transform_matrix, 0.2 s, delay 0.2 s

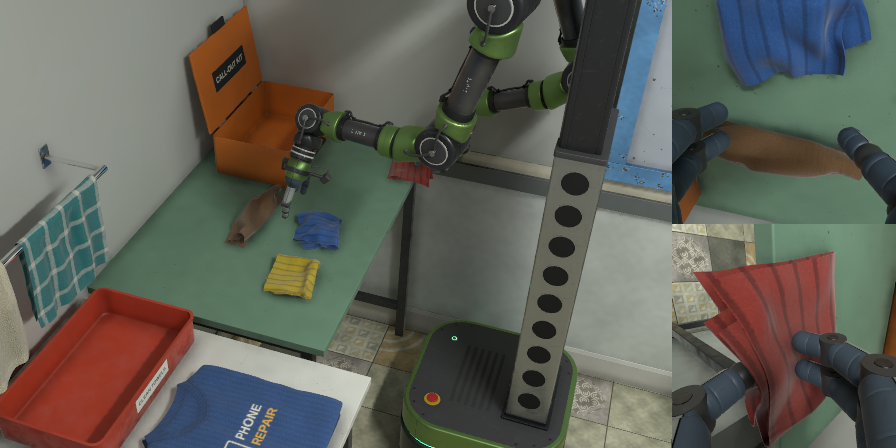R 321 -226 20, 70 8 -71, 71 8 70, 12, tips 0 -15 145, 12 14 146, -12 15 146. L 562 180 103, 21 -14 -97, -1 99 -14, 79, tips 0 49 145, 12 -48 146, -12 -47 147. Base. Camera -161 1842 1401, 27 -75 -60, -94 -35 1
right matrix: -0.109 0.705 0.700 0.321 0.994 0.076 0.077 -0.226 0.001 0.705 -0.710 0.020; gripper: 0.012; thumb: 0.000 -0.015 0.145; index: 0.012 0.014 0.146; middle: -0.012 0.015 0.146
left matrix: -0.978 -0.005 0.208 0.562 -0.035 0.990 -0.138 0.180 -0.205 -0.142 -0.968 0.103; gripper: 0.079; thumb: 0.000 0.049 0.145; index: 0.012 -0.048 0.146; middle: -0.012 -0.047 0.147
base: 0.000 0.000 0.000

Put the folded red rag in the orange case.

right matrix: -0.110 0.729 0.675 0.319 0.994 0.080 0.075 -0.226 0.001 0.680 -0.734 0.018; gripper: 0.000; thumb: 0.000 0.005 0.135; index: 0.012 -0.002 0.140; middle: -0.012 -0.001 0.140
left matrix: -0.978 -0.005 0.208 0.561 -0.035 0.990 -0.137 0.180 -0.205 -0.141 -0.969 0.103; gripper: 0.080; thumb: 0.000 0.048 0.145
